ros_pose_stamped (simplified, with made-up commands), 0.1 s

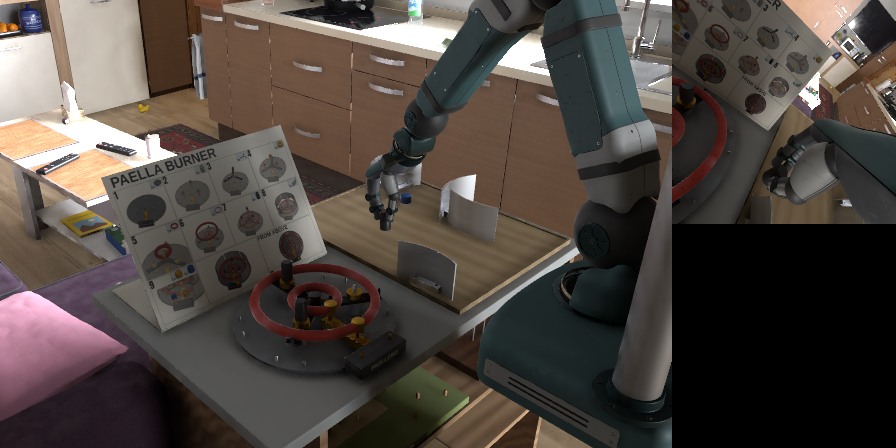R 537 -73 161, -13 2 -99, 98 -17 -13, 13, tips 15 32 124, 24 59 126, 6 61 125. Base. Camera -238 819 751, 63 -62 -46, -70 -72 1
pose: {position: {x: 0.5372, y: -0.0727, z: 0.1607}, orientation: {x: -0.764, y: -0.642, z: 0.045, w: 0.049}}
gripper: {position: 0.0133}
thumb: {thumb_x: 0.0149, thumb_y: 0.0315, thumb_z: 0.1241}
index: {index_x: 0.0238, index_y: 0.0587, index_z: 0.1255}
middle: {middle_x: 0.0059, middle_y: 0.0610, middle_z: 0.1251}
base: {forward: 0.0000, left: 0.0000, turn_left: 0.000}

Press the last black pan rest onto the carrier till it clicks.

pose: {position: {x: 0.5183, y: -0.0167, z: 0.1607}, orientation: {x: -0.729, y: -0.681, z: 0.047, w: 0.053}}
gripper: {position: 0.0001}
thumb: {thumb_x: 0.0178, thumb_y: 0.0502, thumb_z: 0.1181}
index: {index_x: 0.0217, index_y: 0.0485, index_z: 0.1217}
middle: {middle_x: 0.0057, middle_y: 0.0522, middle_z: 0.1212}
base: {forward: 0.0000, left: 0.0000, turn_left: -0.001}
